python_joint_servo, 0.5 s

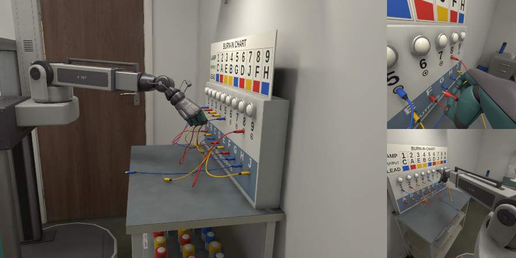R joints 32 87 84 -10 -40 63, 670 -385 215, 55 12 -82, 20 -98 -1, 0, tips 18 38 104, 19 57 103, 7 33 70, -8 29 64, -17 31 56. Torso joints 700. Base. Camera 330 -1456 469, 26 94 -23, 96 -26 2
arm.servo_j([0.566, 1.522, 0.084, -0.180, -0.691, 1.100])
arm.gripper.move(0.000)
arm.move_thumb(0.018, 0.038, 0.104)
arm.move_index(0.019, 0.057, 0.103)
arm.move_middle(0.007, 0.033, 0.070)
arm.move_ring(-0.008, 0.029, 0.064)
arm.move_little(-0.017, 0.031, 0.056)
torso.move(0.700)
base.move(0.000, 0.000, 0.000)

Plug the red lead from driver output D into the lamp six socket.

arm.servo_j([0.474, 1.524, 0.150, -0.527, -0.767, 1.600])
arm.move_thumb(0.021, 0.057, 0.090)
arm.move_index(0.023, 0.042, 0.092)
arm.move_ring(-0.008, 0.029, 0.063)
arm.move_little(-0.016, 0.031, 0.058)
